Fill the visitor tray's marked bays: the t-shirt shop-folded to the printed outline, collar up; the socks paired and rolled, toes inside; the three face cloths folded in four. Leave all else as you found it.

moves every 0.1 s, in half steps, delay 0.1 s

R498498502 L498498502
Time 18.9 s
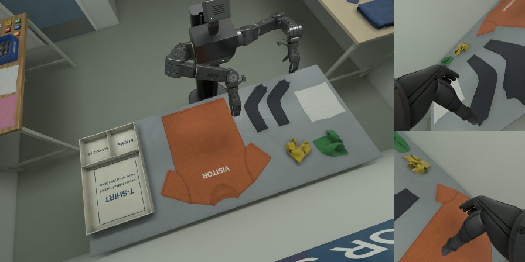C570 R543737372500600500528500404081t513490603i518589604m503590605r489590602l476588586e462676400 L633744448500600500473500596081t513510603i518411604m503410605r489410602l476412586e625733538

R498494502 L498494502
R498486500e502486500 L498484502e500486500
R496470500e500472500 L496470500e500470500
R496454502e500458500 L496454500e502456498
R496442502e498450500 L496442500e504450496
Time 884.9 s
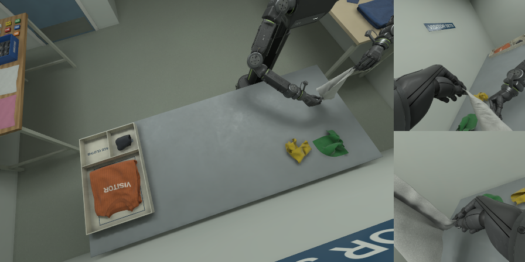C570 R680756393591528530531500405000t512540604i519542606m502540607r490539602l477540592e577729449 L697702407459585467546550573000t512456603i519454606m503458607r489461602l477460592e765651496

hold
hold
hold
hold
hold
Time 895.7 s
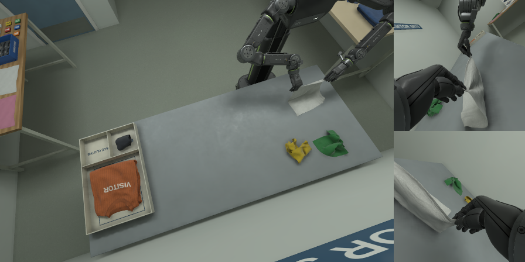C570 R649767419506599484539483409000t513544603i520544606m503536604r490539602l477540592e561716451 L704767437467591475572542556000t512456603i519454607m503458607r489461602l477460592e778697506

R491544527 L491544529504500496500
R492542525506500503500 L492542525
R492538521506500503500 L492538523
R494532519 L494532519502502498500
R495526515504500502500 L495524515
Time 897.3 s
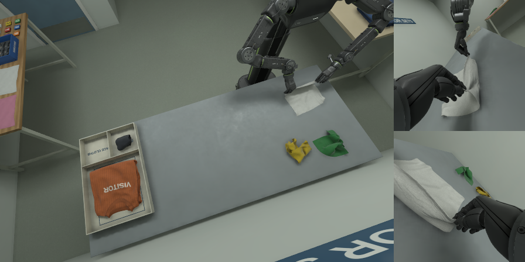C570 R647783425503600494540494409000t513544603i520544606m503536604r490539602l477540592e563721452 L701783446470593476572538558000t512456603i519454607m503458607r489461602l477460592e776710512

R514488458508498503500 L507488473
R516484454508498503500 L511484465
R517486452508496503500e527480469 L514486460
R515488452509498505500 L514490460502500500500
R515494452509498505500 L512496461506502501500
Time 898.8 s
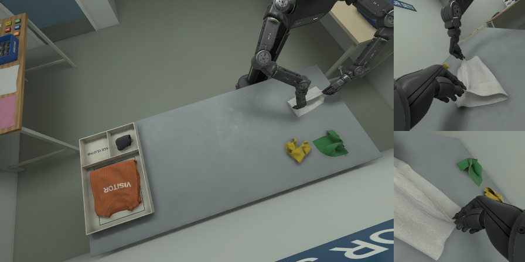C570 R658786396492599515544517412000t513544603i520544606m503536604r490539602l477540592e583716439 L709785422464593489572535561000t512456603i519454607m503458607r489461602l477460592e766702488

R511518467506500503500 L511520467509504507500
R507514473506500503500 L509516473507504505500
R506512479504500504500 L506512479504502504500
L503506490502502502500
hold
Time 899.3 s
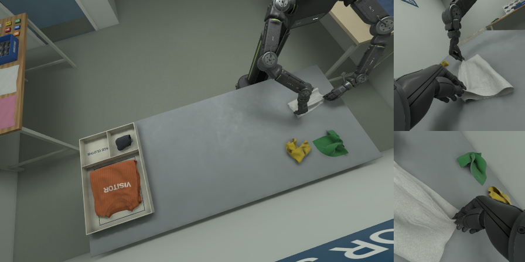C570 R660790389490597521543523413000t513544603i520544606m503536604r490539602l477540592e592717437 L712790415459591496571535561000t512456603i519454607m503458607r489461602l477460592e758707481

R498498502500500500500
R498498502
hold
hold
R500492500e504490496 L500498502
R500482500 L500496502
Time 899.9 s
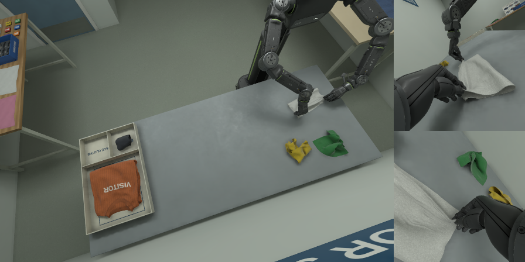C570 R660790388489597521543524413000t513544603i520544606m503536604r490539602l477540592e593718437 L712790414459591497572535560000t512456603i519454607m503458607r489461602l477460592e757708480

R502474498500498500500
R502470496 L500494500500498500500
R503472494500496500500 L502496498
R503478494 L502496498
R505488491500496500500 L502498498
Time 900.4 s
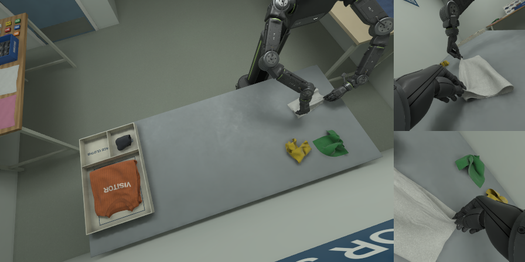C570 R661786387489597521544524414000t512544603i520544606m503536604r490539602l477540592e593715436 L712790414459591496571535561000t512456603i519454607m503458607r489461602l477460592e757707480

R505500489 L502500498500500498500
R505510487 L502502498498498498500
R503518488500498500500 L502506496
R503524488 L502508496498498498500
R503530488 L502508496
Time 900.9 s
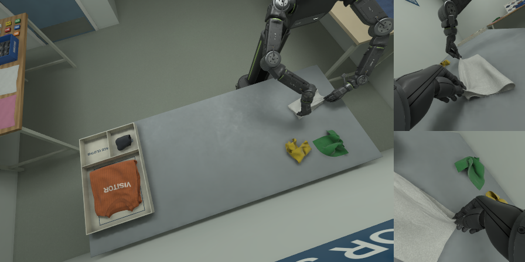C570 R662786384489597521546524414000t512544603i520544606m503536604r490539602l477540592e595715435 L713790413459591495571535562000t512456603i519454607m503458607r489461602l477460592e757708480

R503530490 L500508496498500498500
R501526494500498502500 L500506498498500498500
R500516496
R500506500 L500500502
R498500502498500500500
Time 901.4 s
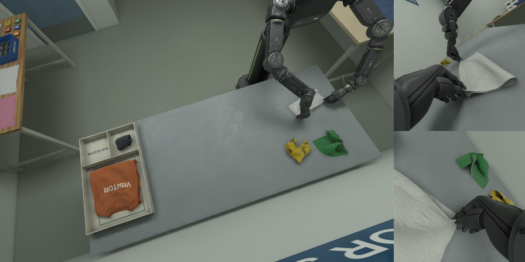C570 R663792382488597521547524415000t512544603i520544606m503536604r490539602l477540592e600718436 L713792411461592494571535561000t512456603i519454607m503458607r489461602l477460592e755710480

hold
hold
hold
Rt507535474i494474486 Lt508463473i496527486m502516490
Rt505523485i496481491m501497497r499505500l499504501 Lt505475484i497520490m501509493r499495501l499496501
Rt501498498i498497497m500512501r500509500l498511501 Lt502500497i498503497m500493499r500490501l499489501
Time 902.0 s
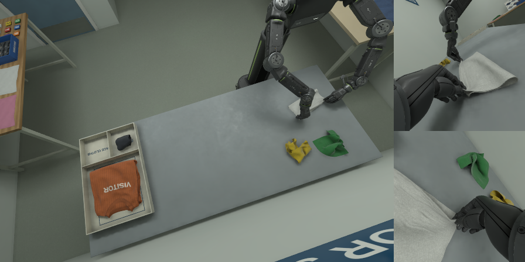C570 R663792382488597521547524415000t513544603i520544606m503536604r490539602l477540592e600718436 L713792411461592494571535561000t512456603i519454607m503458607r489461602l477460592e755710480

Rt500478502i498512499m500520501r500517500l499517501 Lt501517501i500493498m501487499r499483500l500484500
Rt500475502i498509498m499521503r500513500l500517500 Lt502525501i499487499m502485499r500485500l500483500
Rt499470503i498512498m500521503l502510499 Lt502527502i499488499m502487499r501490499l501490499
Rt499484500i498508499m501512500r500506500l501505499 Lt501515501i499492500m501493499r501495499l501495499
Rt500496500i499506500m501507499l501502499 Lt500504501i500498500m501498500
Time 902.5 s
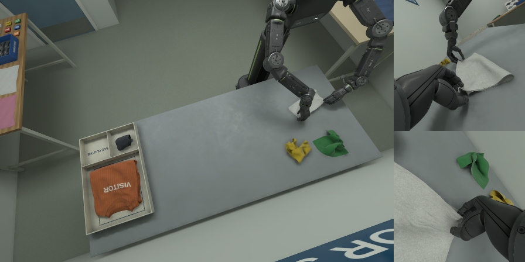C570 R663792382488597521547524415025t513520604i518557605m503558605r489555602l476559592e600718436 L713792411461592494571535561026t513480604i518441605m503442605r489443602l476441592e755710480

Rt500502500 Lt500498500i500501500m500501500
hold
Rm500500501
Ri500499500m500499500 Li500501500
Ri500498500m500498500
Ri500497501m500497500
hold
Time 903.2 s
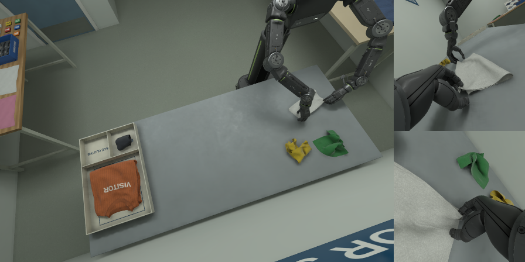C570 R663792382488597521547524415029t513520604i517561605m504562605r489559602l477561592e600718436 L713792411461592494571535561026t513480604i518441605m503441605r490442602l477440592e755710479

Rm500497500
Ri500498500
Rm500498500
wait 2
R500488498498500498500 L500488500500498500500
R500476496494500497500 L504476498498494498500
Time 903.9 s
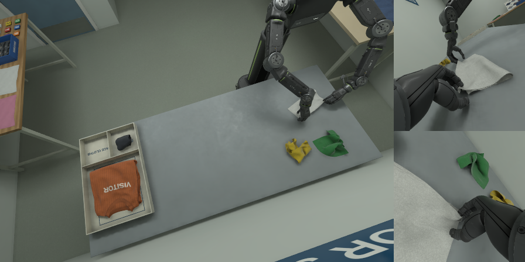C570 R663792382488597521547524415025t513520604i517557606m504558605r489559602l477561592e600718436 L713792411461592494571535561026t513480604i518442605m503441605r490442602l477440592e755710479

R499462494489500493500 L506460497496490496500
R498454496487500491500 L510450499495488494500
R494450499487498491500i500501499 L512444503495482492500
R490452501487498493500 L517440508495476490500
R482454506487498493500i500501500e458480500 L519440514495472490500
